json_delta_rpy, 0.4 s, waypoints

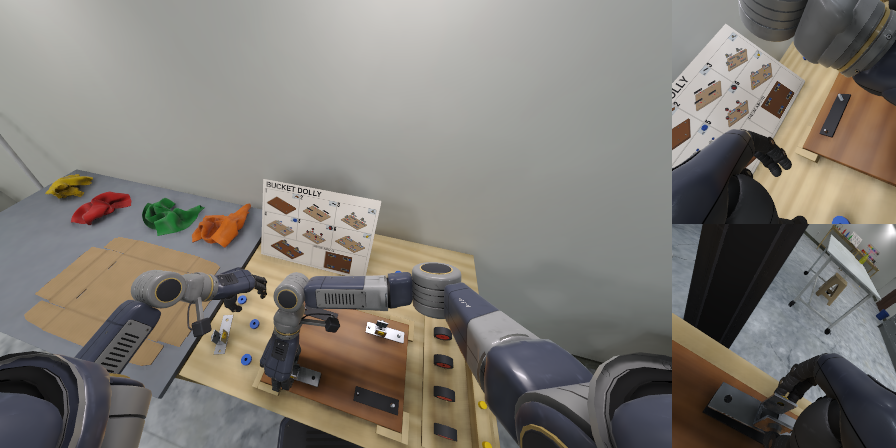R 210 115 84, -1 -1 -100, -95 32 0, 31, tips 15 23 124, 24 70 125, 6 68 125, -10 42 56, -22 42 51. L 360 240 152, 0 0 -100, -64 77 0, 51, tips 15 -14 124, 24 -80 126, 7 -80 125, -10 -40 66, -21 -39 59. Base. Head 0 49. Camera 111 2 758, 66 0 -75, 0 -100 0

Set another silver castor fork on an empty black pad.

{"right": {"position": {"x": 3.1, "y": 0.8, "z": -2.0}, "rotation": {"roll": -2.0, "pitch": 0.5, "yaw": -1.4}, "grip": 0.17, "thumb": {"thumb_x": 1.2, "thumb_y": 22.0, "thumb_z": -5.8}, "index": {"index_x": -1.5, "index_y": -10.5, "index_z": -2.7}, "middle": {"middle_x": 0.9, "middle_y": -10.0, "middle_z": -3.0}, "ring": {"ring_x": -0.1, "ring_y": 0.6, "ring_z": -0.1}, "little": {"little_x": 0.7, "little_y": -0.8, "little_z": 0.7}}, "left": {"position": {"x": 0.0, "y": 0.2, "z": -0.1}, "thumb": {"thumb_x": 0.1, "thumb_y": 0.0, "thumb_z": 0.0}, "index": {"index_x": 0.0, "index_y": 0.3, "index_z": 0.0}, "middle": {"middle_x": 0.0, "middle_y": -0.1, "middle_z": 0.0}, "ring": {"ring_x": 0.0, "ring_y": 0.1, "ring_z": -0.8}, "little": {"little_x": -0.5, "little_y": -0.3, "little_z": -0.3}}, "base": {"forward": 0.1, "left": 0.0, "turn_left": 0.0}, "head": {"pan": -0.1, "tilt": -0.1}}
